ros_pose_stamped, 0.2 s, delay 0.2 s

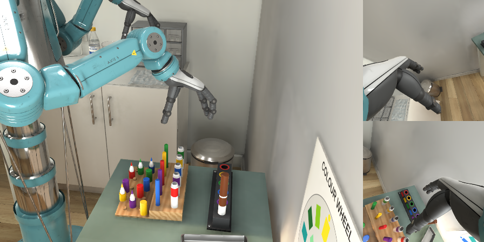R 419 -354 242, 0 0 -100, 100 0 0, 96, tips 15 -12 123, 24 105 124, 6 106 125. L 404 71 340, 0 0 -100, -100 0 0, 96, tips 15 12 123, 21 -106 124, 4 -106 125. Base. Camera 135 -1096 630, 30 84 -45, 94 -33 2
right_pose: {position: {x: 0.4187, y: -0.3544, z: 0.2420}, orientation: {x: 0.706, y: 0.708, z: 0.000, w: 0.001}}
right_gripper: {position: 0.0960}
right_thumb: {thumb_x: 0.0151, thumb_y: -0.0120, thumb_z: 0.1231}
right_index: {index_x: 0.0237, index_y: 0.1052, index_z: 0.1244}
right_middle: {middle_x: 0.0061, middle_y: 0.1063, middle_z: 0.1253}
left_pose: {position: {x: 0.4035, y: 0.0707, z: 0.3400}, orientation: {x: 0.707, y: -0.707, z: 0.000, w: 0.000}}
left_gripper: {position: 0.0960}
left_thumb: {thumb_x: 0.0152, thumb_y: 0.0120, thumb_z: 0.1231}
left_index: {index_x: 0.0212, index_y: -0.1057, index_z: 0.1242}
left_middle: {middle_x: 0.0041, middle_y: -0.1062, middle_z: 0.1253}
base: {forward: 0.0000, left: 0.0000, turn_left: 0.000}

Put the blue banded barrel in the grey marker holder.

right_pose: {position: {x: 0.4048, y: -0.3510, z: 0.1716}, orientation: {x: 0.683, y: 0.730, z: 0.000, w: 0.000}}
right_gripper: {position: 0.0721}
right_thumb: {thumb_x: 0.0151, thumb_y: 0.0028, thumb_z: 0.1247}
right_index: {index_x: 0.0236, index_y: 0.0858, index_z: 0.1255}
right_middle: {middle_x: 0.0061, middle_y: 0.0895, middle_z: 0.1253}
left_pose: {position: {x: 0.4034, y: 0.0707, z: 0.3400}, orientation: {x: 0.707, y: -0.707, z: 0.000, w: 0.000}}
base: {forward: -0.0004, left: -0.0001, turn_left: 0.000}
